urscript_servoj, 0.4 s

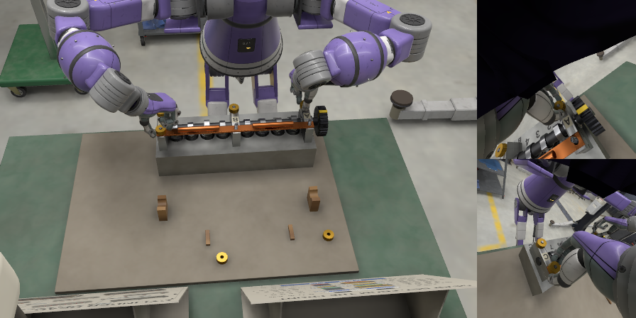R joints 138 59 -110 92 138 -94 -97, 426 -250 156, 0 0 -100, -62 78 0, 28, tips 15 25 124, 24 68 125, 6 69 125, -10 41 66. L joints 123 37 -89 105 132 -108 -109, 359 119 152, 0 0 -100, 100 -8 0, 15, tips 17 -35 123, 25 -69 125, 4 -62 124, -10 -43 56. Torso joints 430. Base. Camera 1261 -134 1001, -65 6 -76, 8 100 1
servoj([2.4016, 1.0246, -1.9134, 1.6016, 2.4057, -1.6324, -1.6888]) # right
rq_move(180) # right
set_thumb([0.015, 0.025, 0.124]) # right
set_index([0.024, 0.068, 0.125]) # right
set_middle([0.006, 0.069, 0.125]) # right
set_ring([-0.010, 0.041, 0.066]) # right
servoj([2.1484, 0.6375, -1.5545, 1.8337, 2.2964, -1.8823, -1.9057]) # left
rq_move(215) # left
set_thumb([0.017, -0.035, 0.123]) # left
set_index([0.025, -0.069, 0.125]) # left
set_middle([0.004, -0.062, 0.124]) # left
set_ring([-0.010, -0.043, 0.056]) # left
set_torso([0.430])
set_base([0.000, 0.000, 0.0000])

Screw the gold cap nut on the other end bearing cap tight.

servoj([2.4680, 1.1401, -1.9581, 1.7109, 2.3821, -1.4291, -1.3800]) # right
rq_move(208) # right
set_thumb([0.015, 0.031, 0.124]) # right
set_index([0.023, 0.066, 0.125]) # right
set_middle([0.006, 0.062, 0.125]) # right
set_ring([-0.010, 0.040, 0.066]) # right
servoj([2.1540, 0.6416, -1.5526, 1.8340, 2.2983, -1.8978, -1.9076]) # left
rq_move(206) # left
set_thumb([0.017, -0.035, 0.124]) # left
set_index([0.024, -0.072, 0.125]) # left
set_middle([0.004, -0.064, 0.124]) # left
set_ring([-0.010, -0.042, 0.056]) # left
